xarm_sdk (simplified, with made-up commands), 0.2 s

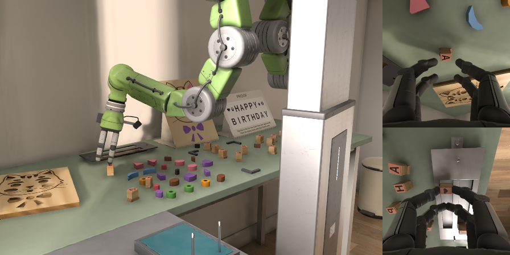R 51 -524 809, 2 -2 -100, -98 21 -2, 17, tips 18 -17 146, 18 16 146, -18 4 142, -18 -6 142. L 461 277 818, 11 24 -97, -72 69 9, 34, tips 18 25 147, 18 -25 146, -18 -25 146, -18 25 146. Base. Camera -449 1031 1170, 59 -78 -22, -80 -60 0
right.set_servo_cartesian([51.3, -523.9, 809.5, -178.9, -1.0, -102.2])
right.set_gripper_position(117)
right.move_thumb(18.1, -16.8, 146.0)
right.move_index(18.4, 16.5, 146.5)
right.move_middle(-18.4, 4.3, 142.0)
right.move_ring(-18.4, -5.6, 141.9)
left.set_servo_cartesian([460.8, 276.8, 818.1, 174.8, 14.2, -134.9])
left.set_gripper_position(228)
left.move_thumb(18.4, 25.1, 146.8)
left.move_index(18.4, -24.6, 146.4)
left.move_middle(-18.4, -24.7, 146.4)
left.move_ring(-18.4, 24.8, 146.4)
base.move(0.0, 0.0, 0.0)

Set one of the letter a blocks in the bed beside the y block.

right.set_servo_cartesian([51.2, -523.9, 809.5, -178.8, -0.9, -102.3])
right.set_gripper_position(16)
right.move_thumb(18.1, 8.3, 133.9)
right.move_index(18.4, -21.2, 125.3)
right.move_middle(-18.4, -18.7, 127.9)
right.move_ring(-18.4, 17.5, 127.9)
left.set_servo_cartesian([461.7, 277.9, 817.7, 174.8, 14.2, -134.9])
left.move_thumb(18.4, 25.9, 146.7)
left.move_index(18.4, -24.7, 146.3)
left.move_middle(-18.4, -24.7, 146.3)
left.move_ring(-18.4, 25.3, 146.4)
base.move(0.1, 0.0, 0.0)
